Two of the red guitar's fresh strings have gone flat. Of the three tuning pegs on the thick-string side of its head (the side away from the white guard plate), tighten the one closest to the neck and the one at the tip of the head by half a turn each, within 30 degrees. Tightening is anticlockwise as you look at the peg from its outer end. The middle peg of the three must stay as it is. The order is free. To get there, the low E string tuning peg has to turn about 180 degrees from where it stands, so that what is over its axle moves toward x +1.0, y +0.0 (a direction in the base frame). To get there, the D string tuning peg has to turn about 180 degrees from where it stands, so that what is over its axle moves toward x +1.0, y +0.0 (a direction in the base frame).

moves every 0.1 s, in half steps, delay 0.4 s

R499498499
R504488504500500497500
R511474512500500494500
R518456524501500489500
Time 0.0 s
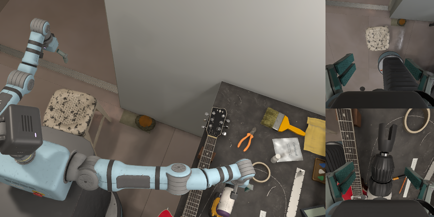C564 R587853338500600500596500472120e528788327 L389854485500600500596500472120e373815430

R526442533504498483500 L497500500
R534428545511498479500 L497500500
R539424553518498476500
R540430560524498473500
R539442562528498475500
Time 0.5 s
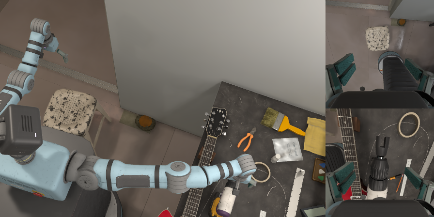C564 R591844343508600501596493473120e528784328 L389854485500600500596500472120e373815430

R539456559531498478500
R538466560534496478500
R533476559534496478500
R532482557535498479500
R529488557537498481500
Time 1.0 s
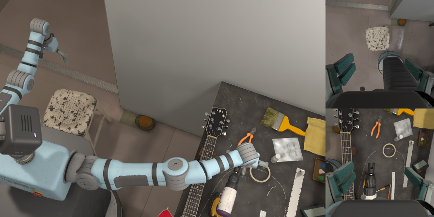C564 R600828357527594521593479471120e527778328 L389854485500600500596500472120e373815430

R526492557535498479500
R524492557535498479500
R521492554535498479500
R517494552534500478500
R513492550534502478500
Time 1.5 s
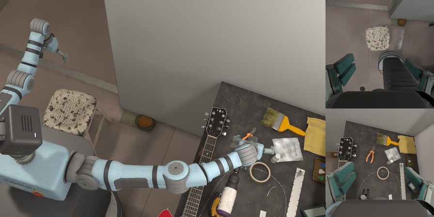C564 R608823373542577548590472465120e527779326 L389854485500600500596500472120e373815430

R507490550534502478500
R503490546532502479500
R497490545531506478500e499554490
R493486546533506476500e499546487
R491486538530506479500e499532493
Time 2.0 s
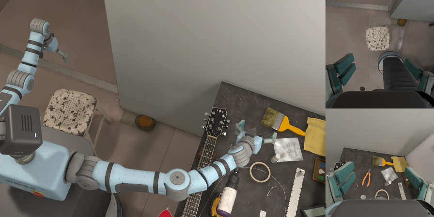C564 R613820389556546569583467455120e528789321 L389854485500600500596500472120e373815430

R493500517518510487500
R495502507512512492500e500510497
R488496511513506491500e500510500
R483492517515502490500e496532496
R479490521518508490500e496556496
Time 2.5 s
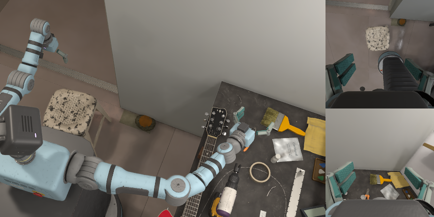C564 R612817399566519573574466442120e528796319 L389854485500600500596500472120e373815430

R472496525522516486500
R464498526525522486500
R459498526526524487500
R455498527525526492500
R449500527524528494500
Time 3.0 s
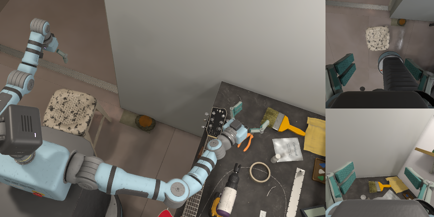C564 R608816402573503568565469431120e527803318 L389853485500600500596500472120e373815430

R448500525523528496500
R445500525523530498500
R442502525522532504500
R442504525519530507500
R441504523518530508500
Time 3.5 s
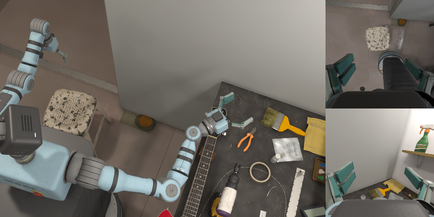C564 R596816409587483545543483411120e521828327 L389854485500600500596500472120e373815430

R439504522516532509500
R438504523516534509500
R435504523515534511500
R432502523512532511500
R431500521512532511500
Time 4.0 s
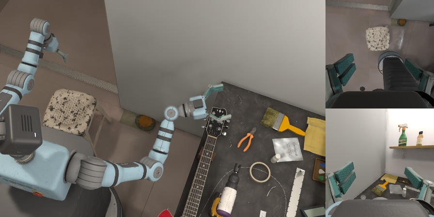C564 R580816415598483514515502401120e505846351 L389854485500600500596500472120e373815430

R435498517512530511500
R444498515511526509500
R458500513507518507500
R471500510505512506500
R483500505
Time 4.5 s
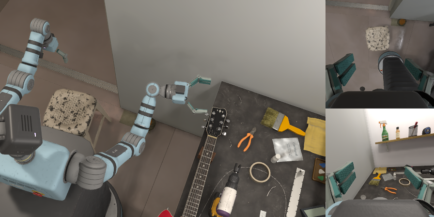C564 R562817420598494481483515403120e487844377 L389854485500600500596500472120e373815430

R494500502501502501500
hold
hold
hold
R500504500 L500502500
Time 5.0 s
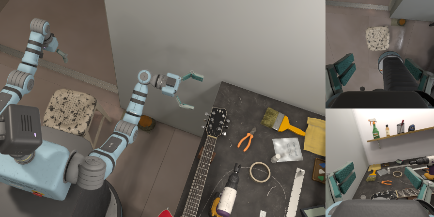C564 R553816423595500469469519407120e480838388 L389854485500600500596500472120e373815430

R500510500e500512500 L500510500e500510500
R500518500e500522500 L500518500e500522500
R500526500e500530500 L500526500e500530500
R500532500e500534500 L500532500e500534500
R500540500e500540500 L500540500e500540500
R499548499e499544499 L500548500e499546499
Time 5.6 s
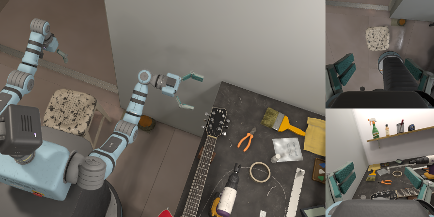C564 R553818423595500468469520407120e480838388 L389855485500600500596500472120e373816430

R499552499e500546497 L499552499e499548499
R500544500e500542500 L499544499e499544499
R500542500e500540500 L500542500e500542500
R500540500e500540500 L500540500e500540500
R500540500e500542500 L501540499e500542500
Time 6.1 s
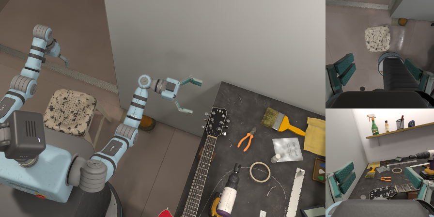C564 R553828423595500468469519407120e480849388 L389865485500600500596500472120e373826430

R500540500e500542500 L500540500e500542500
R500540500e500542500 L500538500e500540500
R500540500e500540500 L500540500e500540500
R499538499e500540500 L500538500e500540500
R499540499e500542500 L499540499e500542500
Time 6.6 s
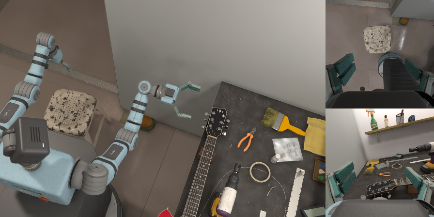C564 R553840423595500468469519407120e480860387 L389877485500600500596500472120e373838430

R500542500e500542500 L500542500e500544500
R500540500e500542500 L500542500e500542500
R501542499e500542500 L500542500e500542500
R501544499e500542500 L500542500e500542500
R500540500e500542500 L500540500e500542500
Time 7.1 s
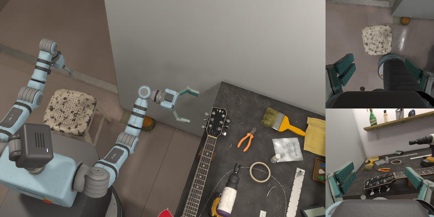C564 R553852423595500468469519407120e480872387 L389889485500600500596500472120e373849430

R500542500e500542500 L500542500e500544500
R499544499e500544500 L499544499e500544500
R499540499e500542500 L500542500e500542500
R500542500e500542500 L500542500e500542500
R500542500e500542500 L500542500e500542500
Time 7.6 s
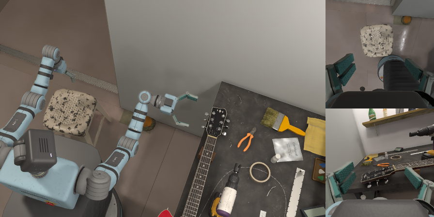C564 R553863423595500468469519407120e480883387 L389900485500600500596500472120e373861430

R500540500e500540500 L500540500e500542500
R500540500e500540500 L500540500e500542500
R500540500e500540500 L500538500e500542500
R500538500e500540500 L500536500e500540500
R499534499e501540501 L499534499e500540500
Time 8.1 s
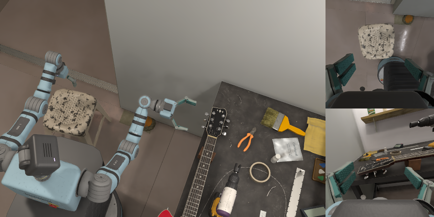C564 R553875423595500468469519407120e480895387 L389912485500600500596500472120e373873430

R499526499e500534503 L499526499e501532501
R500516500e501522501 L500518500e501520501
R500508500 L500510500
hold
hold
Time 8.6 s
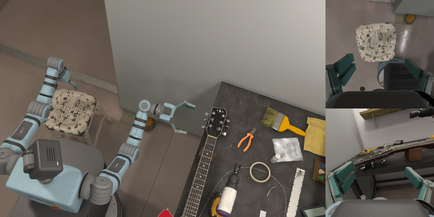C564 R553887423595500468469519407120e480908388 L389924485500600500596500472120e373886430

hold
R500502500503500500460
R500502500520500493460
R500500500542500484460
R500500500558500481460
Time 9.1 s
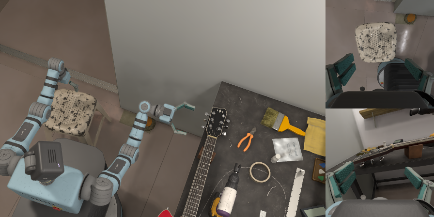C564 R553888423595500468469519407120e480909388 L389925485500600500596500472120e373886431

R500500497564500478460
R509498489555500481460
R519494483542500487463
R528492478536500489500 L501500499
R534492475530500489500
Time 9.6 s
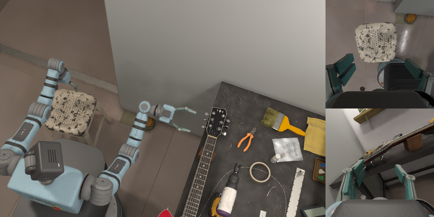C564 R553888423595500468472547416068e480909388 L389925485500600500596500472120e373887431

R534496481519500494500
R529498488
R520498493
R514500495
R510500496
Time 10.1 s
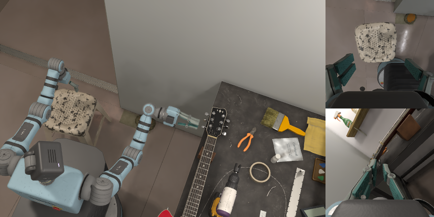C564 R559886418595500468481580444016e485910385 L389925485500600500596500472120e373887430

hold
hold
hold
hold
R500500500497500500484
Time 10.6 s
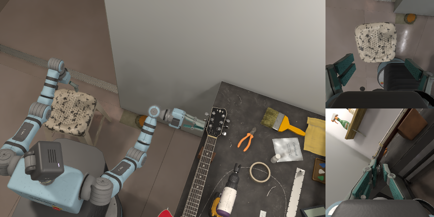C564 R565886416595500468482582446016e489909383 L389925485500600500596500472120e373887430

hold
R500500500490500504500
R500500500480500507500
R500500500458500513500
R500500500436500522500
R499500499418500528500
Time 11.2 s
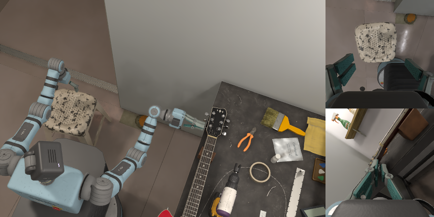C564 R565886416595500468481581444005e489909383 L389925485500600500596500472120e373887430

R499500499406500533500
R499500499402502534500
R499500499397502535500
R499500499400500535500
R500500497399500537500
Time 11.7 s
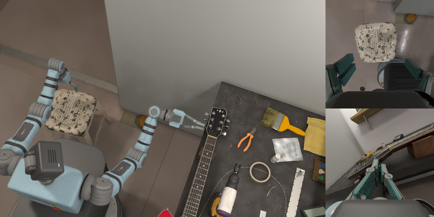C564 R565886416595499469471534411004e489909383 L389925485500600500596500472120e373887430

R500500497402502534500
R499500496400502532500
R499500496400500535500
R499498496399502537500
R499498496399502534500
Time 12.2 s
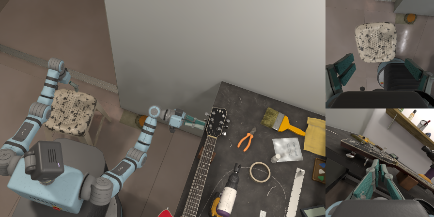C564 R565886416595500469476437426004e489909383 L389925485500600500596500472120e373887430

R499498496400502532500
R499498496415502528500
R499498496435502523500
R499498496457502514500
R499498496477500507500
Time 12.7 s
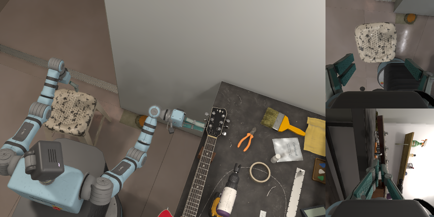C564 R565886416595500469504401512004e489909383 L389925485500600500596500472120e373887430

R499496496491500502500
hold
hold
R499496496501502499519
hold
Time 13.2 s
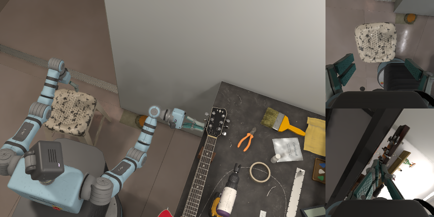C564 R565886416595500469518418554004e489909383 L389925485500600500596500472120e373887430

hold
hold
R496500501
R486500505
R475500508
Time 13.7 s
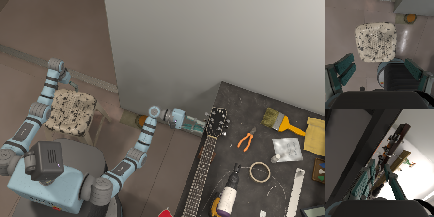C564 R565886415595500468518418554025e489909383 L389925485500600500596500472120e373887430

R468500515
R469502525509498498500
R480502534522496494500
R494504548532494491500
R508508563536492489500
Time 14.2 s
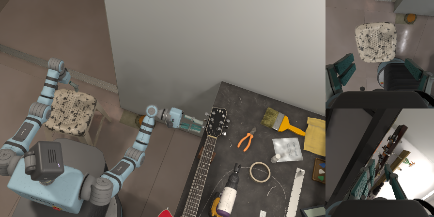C564 R561886417595500468518418554025e487910384 L389925485500600500596500472120e373887430

R516508563537492491500
R520506552536490492500
R515504535545492490500
R506502516562496485500
R502500506578496482500
